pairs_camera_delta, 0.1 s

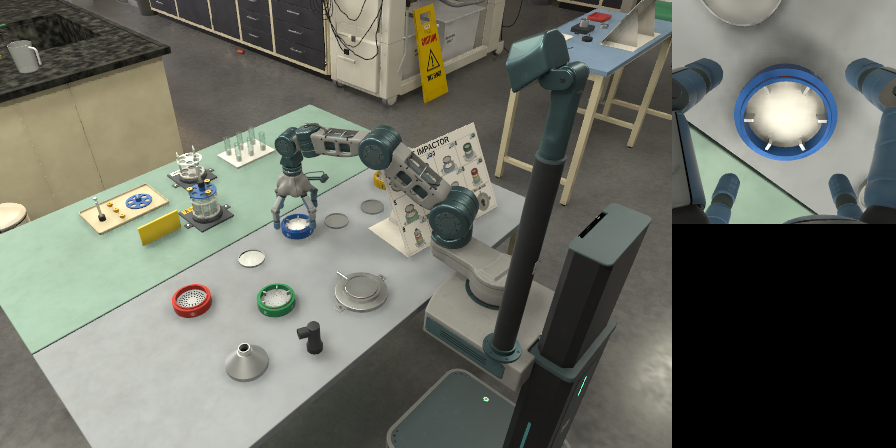R -129 -32 1700, 2 80 60, -71 44 -55, 138, tips 0 -78 157, 78 0 157, 0 78 157, -78 0 157. Base. Camera 1063, -2 -80 -61

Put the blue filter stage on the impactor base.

position x=+1 y=+9 z=+6 rotation rx=+0.1 ry=+0.0 rz=+0.1 grip=-13 thumb thumb_x=+0 thumb_y=+12 thumb_z=+0 index index_x=-12 index_y=+0 index_z=+0 middle middle_x=+0 middle_y=-12 middle_z=+0 ring ring_x=+12 ring_y=+0 ring_z=+0 | base forward=+0 left=+0 turn_left=+0.0
